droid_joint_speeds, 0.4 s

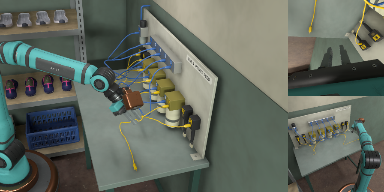R joints 35 -3 102 -1 40 25, 641 -412 194, 52 -38 -77, 79 56 25, 22. Camera 278 -1407 983, 31 79 -53, 93 -35 2

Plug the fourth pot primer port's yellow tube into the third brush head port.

[-0.11, 0.26, 0.06, -1.21, 0.43, 1.66, 0.80]
